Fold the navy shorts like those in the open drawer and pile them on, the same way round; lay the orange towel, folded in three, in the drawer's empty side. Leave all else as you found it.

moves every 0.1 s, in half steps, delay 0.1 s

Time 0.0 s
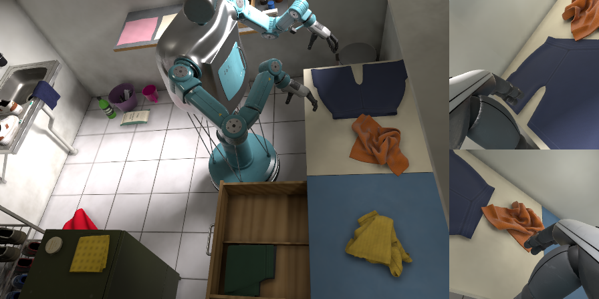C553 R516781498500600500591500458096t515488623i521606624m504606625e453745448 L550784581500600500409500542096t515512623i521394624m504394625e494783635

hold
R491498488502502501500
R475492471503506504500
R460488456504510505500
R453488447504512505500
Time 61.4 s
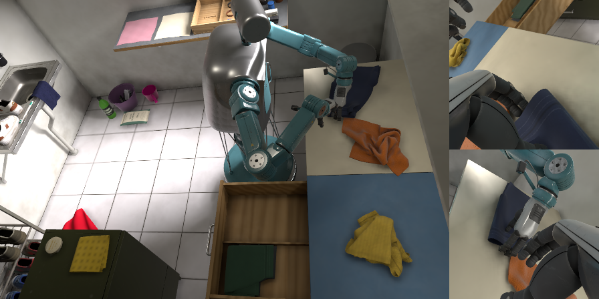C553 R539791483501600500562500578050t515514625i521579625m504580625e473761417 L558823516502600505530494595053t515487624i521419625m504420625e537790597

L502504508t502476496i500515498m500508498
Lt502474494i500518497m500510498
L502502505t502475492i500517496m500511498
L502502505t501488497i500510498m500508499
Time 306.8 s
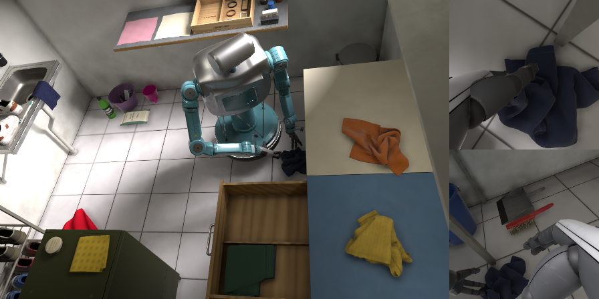C553 R471939559528563573573536441096t515488623i521603625m504606626e373870532 L499996591474561425481421442021t569412587i531380616m506372622e499878633

hold
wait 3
L502500501
hold
hold
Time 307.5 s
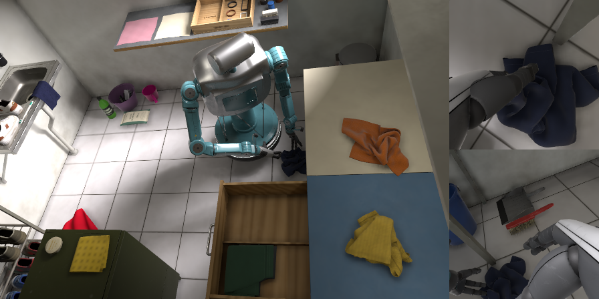C553 R471939559528563573573536441096t515488623i521603625m504606626e373870532 L499996591474561425481421442021t569412587i531380616m506372622e499878633

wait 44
L499502497
L498504495
L498506495
L498506495
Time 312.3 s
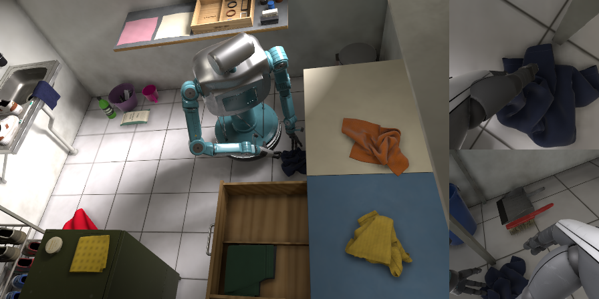C553 R471939559528563573573536441096t515488623i521603625m504606626e373870532 L499996591474561425481421442021t569412587i531380616m506372622e499879632

L499506493
L499506493
L498508495
L498508492
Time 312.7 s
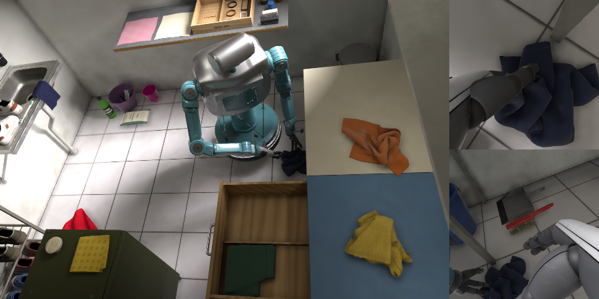C553 R471939559528563573573536441096t515488623i521603625m504606626e373870532 L498998589474561425481421442021t569412587i531380616m506372622e501880629

L498508492
L497508494
L498506492
L498506492
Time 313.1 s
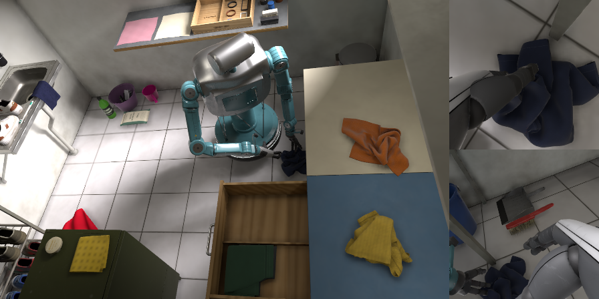C553 R471939559528563572573536441096t515488623i521603625m504606626e373870532 L498999587474561425481421442021t569412587i531380616m506372622e502881625

hold
hold
hold
L500502500
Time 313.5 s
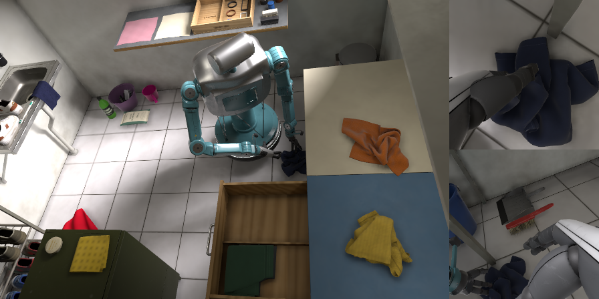C553 R471939559528563573573536441096t515488623i521603625m504606626e373870532 L498999587474561425481421442021t569412587i531380616m506372622e502881623

hold
hold
hold
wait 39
L499502497e516502488
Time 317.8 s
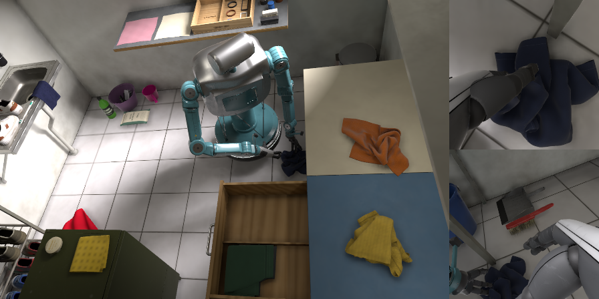C553 R471939559528563573573536441096t515488623i521603625m504606626e373870532 L498999587474561425481421442021t569412587i531380616m506372622e502881623

L498506495e521504477
L500508496e515504472
L498508495503500499500e509504471
L498508495e505504469
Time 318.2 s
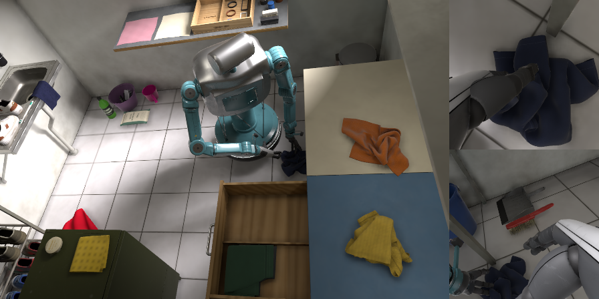C553 R471939558528563573573536441096t515488623i521603625m504606626e373870532 L497999586474561425481421442021t569412587i531380616m506372622e506882618

L499508493503500499500e501504469
L499508493e495504468
L497508494503500499500e489504467
L495508497504500500500e480504466
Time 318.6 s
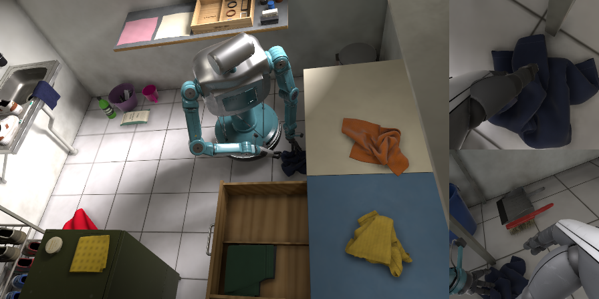C553 R471939559528563572573536441096t515488623i521603625m504606626e373870532 L497999585474562426481422441021t569412587i531380616m506372622e506883613

L499506493e475502466
L502504492
L503502495
L500500500500500500500
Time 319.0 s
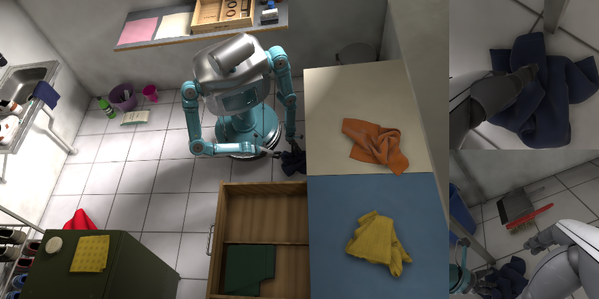C553 R471939559528563573573536441096t515488623i521603625m504606626e373870532 L497999583474563427481423440021t569412587i531380616m506372622e502883606

hold
hold
hold
hold
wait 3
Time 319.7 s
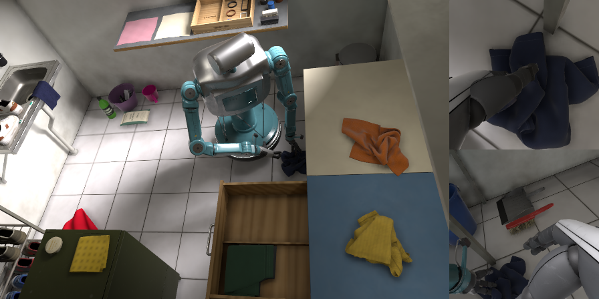C553 R471939559528563573573536441096t515488623i521603625m504606626e373871532 L497999583474563427481423440021t569412587i531380616m506372622e502883607

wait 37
Li500499499
Lt499497497i499494496m500497498
Lt497493495i498486491m499489493
Lt492488491i497481486m499485490
Lt492489492i497487489m499483487
Lt491492494i498492492m499488490
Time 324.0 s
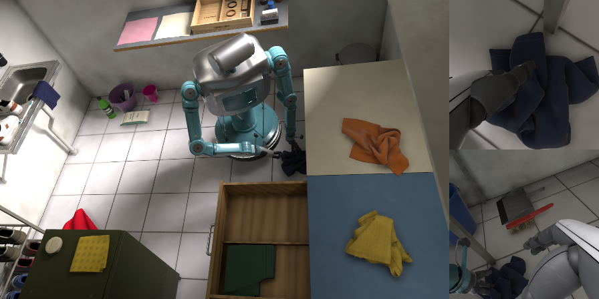C553 R471939559528563573573536441096t515488623i521603625m504606626e373871532 L497999583474563427481423440027t565404580i528364604m505360614e502883607

Lt492495497i499495494m500491491
Lt495497499i500497497
Lt499500500i499511508m500504503
Lt504503502i497537515m500527514
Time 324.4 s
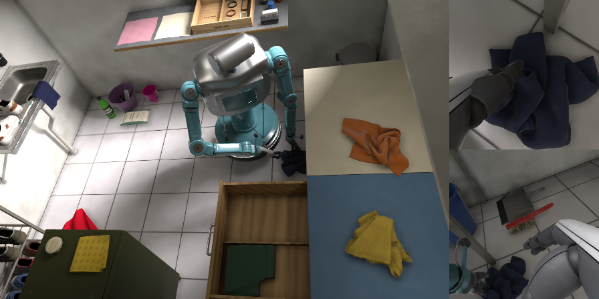C553 R471939559528563573573536441096t515488623i521603625m504606626e373871532 L497999583474563427481423440029t556397576i527358598m505349604e502883607

Lt506506503i497553508m500552513
L500500500t506505502i498546498m500556502
Lt506504501
Li499510496m500516495
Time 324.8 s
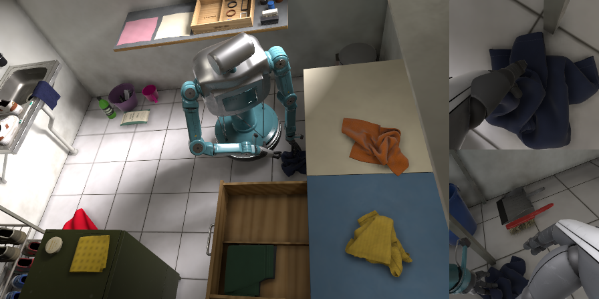C553 R471939559528563573573536441096t515488623i521603625m504606626e373871532 L497999583474563427481423440000t561402578i524410609m505398618e502883607

Lt502502501m500509494
Lm500507495
Lt500501501m500505495
Li500500499
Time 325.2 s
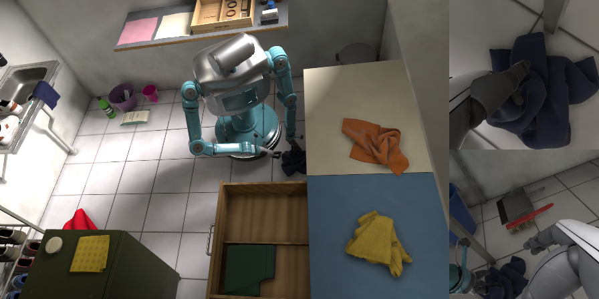C553 R471939559528563573573536441096t515488623i521603625m504606626e373871532 L497999583474563427481423440000t564404579i523419606m505417610e502883607

Lm500501500
Lm500500501
Lm500499502
Lm500498502
hold
Lm500498501
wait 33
Li500513493m500514492
hold
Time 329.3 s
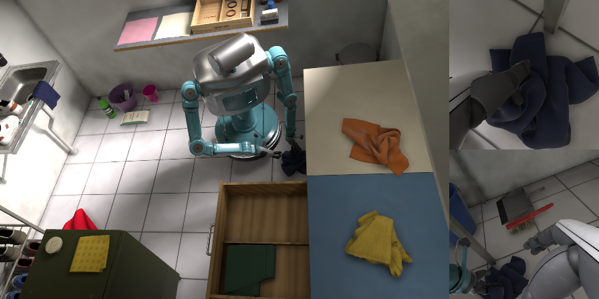C553 R471939559528563573573536441096t515488623i521603625m504606626e373871532 L497999583474563427481423440000t564404579i523420604m505417611e502883607

Li500513493m500514492
Li499510491m500512490
Li499509491m500501500
Li500508490
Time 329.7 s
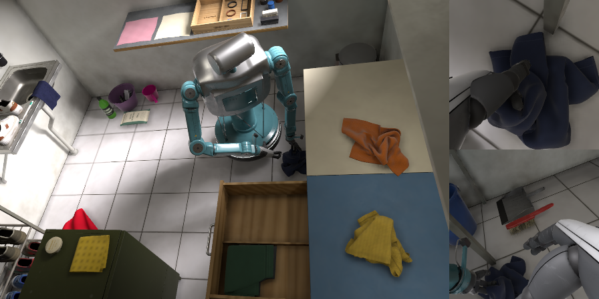C553 R471939559528563573573536441096t515488623i521603625m504606626e373871532 L497999583474563427481423440000t564404579i523435595m505433601e502883607

Li500506490
Li500506490
Li500506489
Li500506489
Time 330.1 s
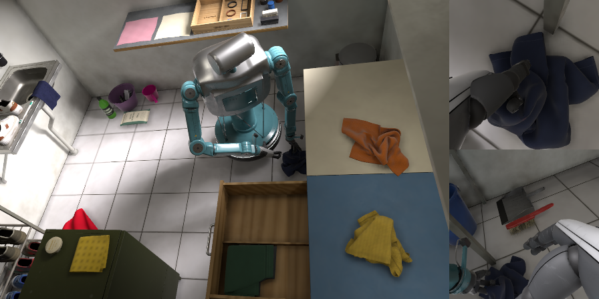C553 R471939559528563573573536441096t515488623i521603625m504606626e373871532 L497999583474563427481423440000t564404579i522445582m505431603e502883607

Li500505489
Li500500499m500503497
Lt498499500i500500499m500505496
Lt496498500i500500498m500506495
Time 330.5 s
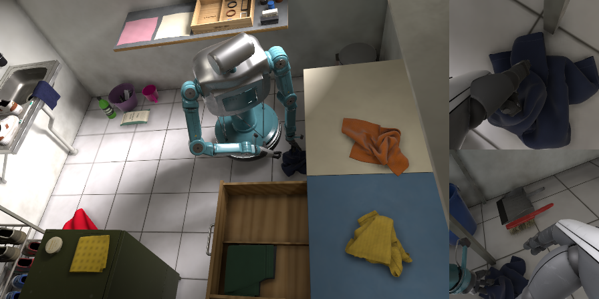C553 R471939559528563573573536441096t515488623i521603625m504606626e373871532 L497999583474563427481423440000t564404579i522450571m505432602e502883607

Lt495497499m500507494
Lt494497499i500500496m500507493
Lt495498499i500500496m500506493
Li501500495m500505494
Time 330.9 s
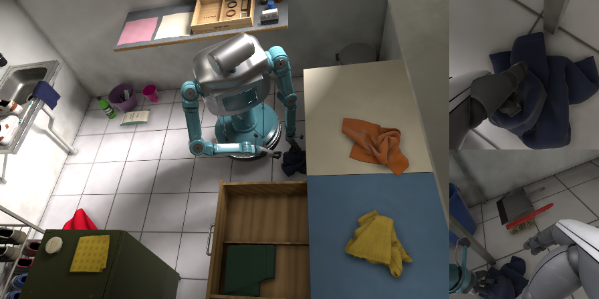C553 R471939559528563573573536441096t515488623i521603625m504606626e373871532 L497999583474563427481423440000t560402579i522450568m505439595e502883607

Lt497499499i501500495m500504494
Li500499496m501504494
Lt498499500i500499496m500504494
Li500499496m500503494
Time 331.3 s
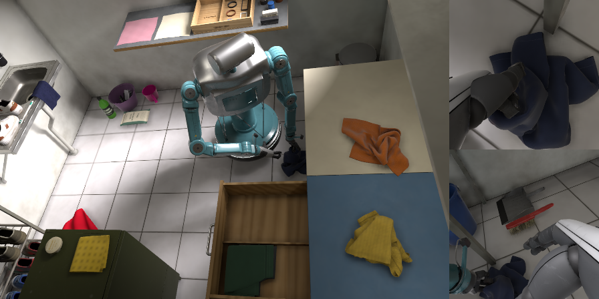C553 R471939559528563573573536441096t515488623i521603625m504606626e373871532 L497999583474563427481423440000t555400578i523450562m505445588e502883607

Li500499496m500503494
Li500499496m500502494
Li500499496m500502494
Li501499496m500502494
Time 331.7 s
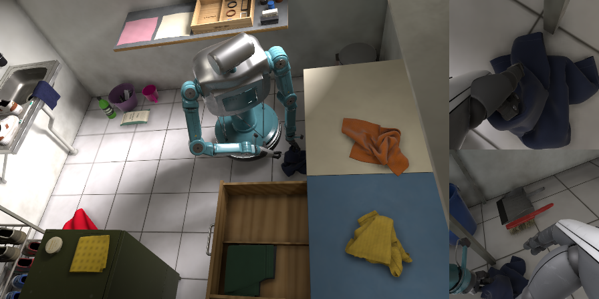C553 R471939559528563573573536441096t515488623i521603625m504606626e373871532 L497999583474563427481423440000t554400578i523451559m505448581e502883607

Li501498496m500501494
Lm500501494
Lm500501494
Lm500500494
